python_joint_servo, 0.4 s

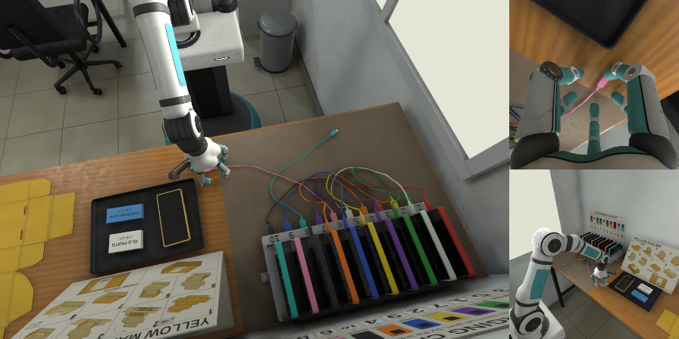R joints -2 25 107 8 47 -163, 574 41 842, 1 11 -99, -93 36 3, 62, tips 0 -39 147, 36 -11 146, 23 31 147, -22 32 147, -37 -12 147. Torso joints 564. Base. Camera 920 128 1599, -39 5 -92, 18 98 -2
arm.servo_j([-0.027, 0.437, 1.868, 0.147, 0.829, -2.844])
arm.gripper.move(0.062)
arm.move_thumb(0.000, -0.039, 0.147)
arm.move_index(0.036, -0.011, 0.146)
arm.move_middle(0.023, 0.031, 0.147)
arm.move_ring(-0.022, 0.032, 0.147)
arm.move_little(-0.037, -0.012, 0.147)
torso.move(0.564)
base.move(0.000, 0.000, 0.000)

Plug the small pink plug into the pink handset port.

arm.servo_j([-0.049, 0.447, 1.872, 0.098, 0.816, -2.812])
arm.gripper.move(0.050)
arm.move_thumb(0.000, -0.032, 0.147)
arm.move_index(0.032, -0.010, 0.147)
arm.move_middle(0.020, 0.027, 0.147)
arm.move_ring(-0.019, 0.026, 0.147)
arm.move_little(-0.031, -0.010, 0.147)
